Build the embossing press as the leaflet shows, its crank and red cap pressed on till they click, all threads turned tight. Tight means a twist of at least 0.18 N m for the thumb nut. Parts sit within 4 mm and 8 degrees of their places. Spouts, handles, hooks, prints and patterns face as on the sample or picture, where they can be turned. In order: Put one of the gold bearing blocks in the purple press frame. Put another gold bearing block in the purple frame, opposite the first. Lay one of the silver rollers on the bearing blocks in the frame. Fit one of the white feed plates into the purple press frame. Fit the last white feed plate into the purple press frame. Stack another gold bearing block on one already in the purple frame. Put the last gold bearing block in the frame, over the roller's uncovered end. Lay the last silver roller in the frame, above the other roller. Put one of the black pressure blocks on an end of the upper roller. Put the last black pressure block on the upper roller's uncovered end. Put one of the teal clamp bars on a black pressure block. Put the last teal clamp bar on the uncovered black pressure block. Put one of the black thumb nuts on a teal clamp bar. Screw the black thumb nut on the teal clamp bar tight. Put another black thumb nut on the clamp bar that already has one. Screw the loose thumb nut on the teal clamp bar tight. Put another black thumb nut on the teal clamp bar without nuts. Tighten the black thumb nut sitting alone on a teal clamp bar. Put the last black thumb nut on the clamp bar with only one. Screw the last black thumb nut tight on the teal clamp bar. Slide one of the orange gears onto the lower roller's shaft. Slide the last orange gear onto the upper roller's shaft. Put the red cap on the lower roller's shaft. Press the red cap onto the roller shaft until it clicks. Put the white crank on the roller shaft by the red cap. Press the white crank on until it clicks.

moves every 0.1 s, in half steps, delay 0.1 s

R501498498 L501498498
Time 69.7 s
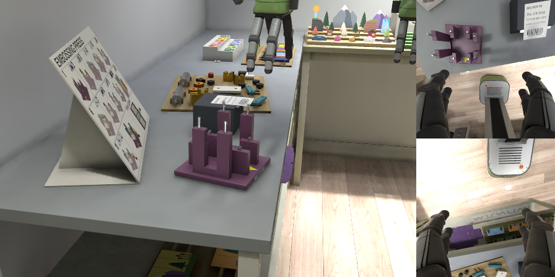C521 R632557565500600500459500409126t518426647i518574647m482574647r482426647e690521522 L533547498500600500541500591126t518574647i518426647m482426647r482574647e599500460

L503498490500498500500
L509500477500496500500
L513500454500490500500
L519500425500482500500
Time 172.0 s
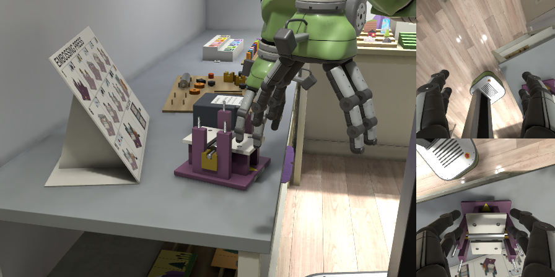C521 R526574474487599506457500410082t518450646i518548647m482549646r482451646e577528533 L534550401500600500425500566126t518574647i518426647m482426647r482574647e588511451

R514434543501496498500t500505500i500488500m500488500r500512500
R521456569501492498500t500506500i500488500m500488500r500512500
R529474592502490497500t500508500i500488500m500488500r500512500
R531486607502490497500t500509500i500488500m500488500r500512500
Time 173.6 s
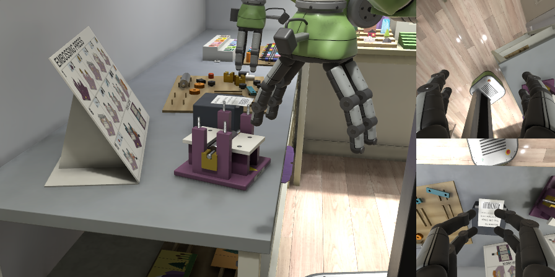C521 R523562556493600503486502401032t518476647i518524647m482524647r482476647e597528568 L535550401500600500425500566126t518574647i518426647m482426647r482574647e588511451

R476512614502488497500
R483510613502488497500
R497510613501490498500
R513510613501490498500
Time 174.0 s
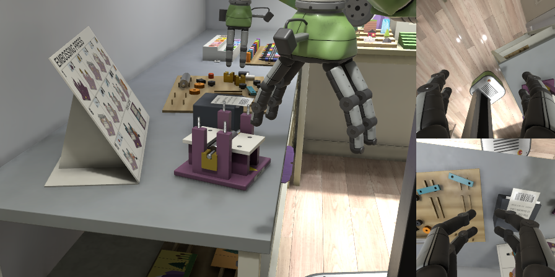C521 R518564580496600501494501400032t518476647i518524647m482524647r482476647e593527570 L534550401500600500425500566126t518574647i518426647m482426647r482574647e588511451

R526510612503488499500
R532510610503488499500
R533514611501488498500
R531518612502488497500
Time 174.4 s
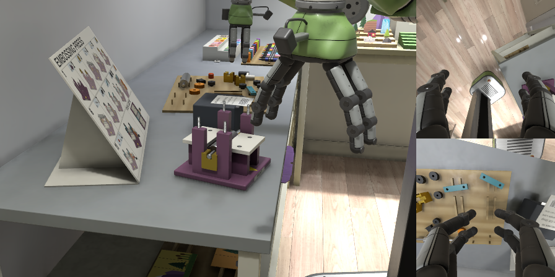C521 R524567607496600501504501400032t518476647i518524647m482524647r482476647e592526573 L535550401500600500425500566126t518574647i518426647m482426647r482574647e588511451

R521526608502490497500
R513536606501490498500
R506542606501488498500
R504544605501490498500
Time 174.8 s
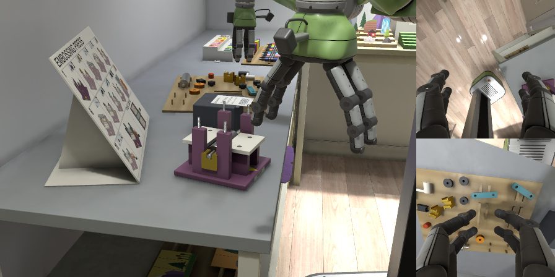C521 R526574629498600500513500401032t518476647i518524647m482524647r482476647e586527581 L534550401500600500425500566126t518574647i518426647m482426647r482574647e588511451

R505544601501490498500
R505540592501490498500
R504530568501494498500
R505518543503496499500
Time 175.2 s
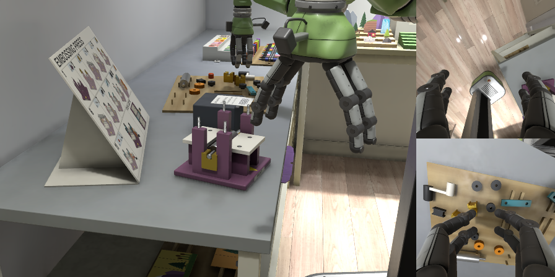C521 R527583648500600499519499402032t518476647i518524647m482524647r482476647e579526593 L534549401500600500425500566126t518574647i518426647m482426647r482574647e588511451

R504508521
hold
hold
hold
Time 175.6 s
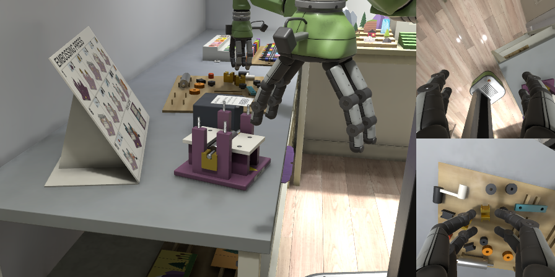C521 R527584651500600500520500402032t518476647i518524647m482524647r482476647e578526594 L534550401500600500425500566126t518574647i518426647m482426647r482574647e588511451

R501502498500496500500
R502508497500490500500
R502516497500486500500
R502524497501486503500
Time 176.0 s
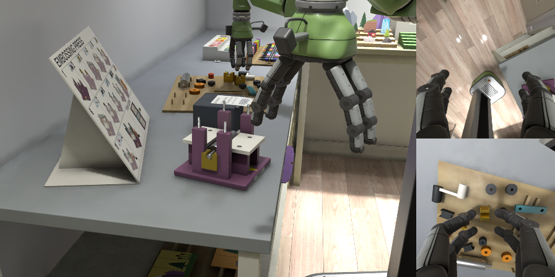C521 R527586650501600500526500403032t518476647i518524647m482524647r482476647e579526593 L534549401500600500425500566126t518574647i518426647m482426647r482574647e588511451

R501530498
R504530498500496500500
R503520499
R501514498
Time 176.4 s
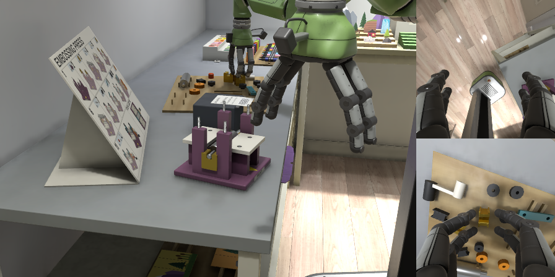C521 R527592650500600500531500405032t518476647i518524647m482524647r482476647e579528593 L534549401500600500425500566126t518574647i518426647m482426647r482574647e588511451

hold
hold
hold
hold
hold
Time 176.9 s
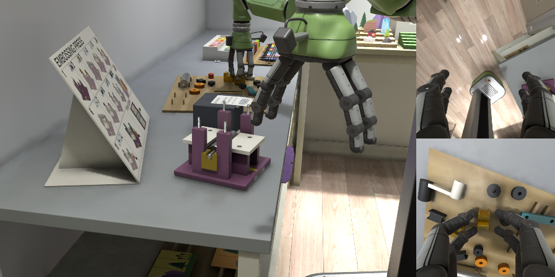C521 R527593650500600500531500405032t518476647i518524647m482524647r482476647e579528593 L534550401500600500425500566126t518574647i518426647m482426647r482574647e588511451

Rt500508499i500495500m500496500r500504500
hold
Rt500506500i500495500m500496500r500504500
Ri500495500m500495500r500505500
hold
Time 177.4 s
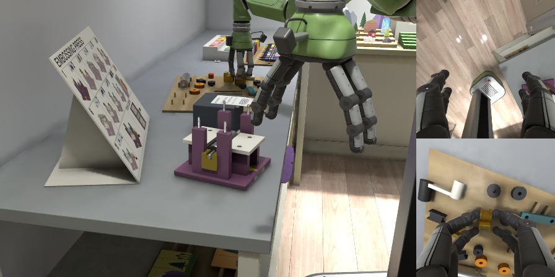C521 R527593650500600500531500405020t518483647i518519647m482519647r482480647e579528593 L534549401500600500425500566126t518574647i518426647m482426647r482574647e588511451

Rt500501500r500504500
Ri500495499r500506500
Rt500503499i500494498r500506499
Ri500493497r500507498
